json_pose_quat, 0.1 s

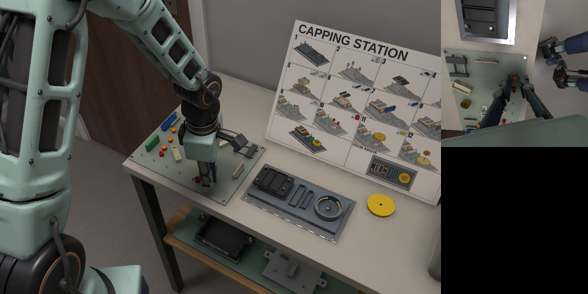R 373 -211 26, 0 1 -100, -97 26 0, 19. Base. Camera -205 -255 775, 67 1 -74, -5 -100 -6
{"arm": {"position": [0.373, -0.211, 0.026], "rotation": [0.003, -0.608, 0.794, 0.001], "gripper": 0.019}, "base": [0.000, 0.000, 0.000]}

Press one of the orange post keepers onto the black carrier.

{"arm": {"rotation": [0.003, -0.612, 0.791, 0.001], "gripper": 0.007}}
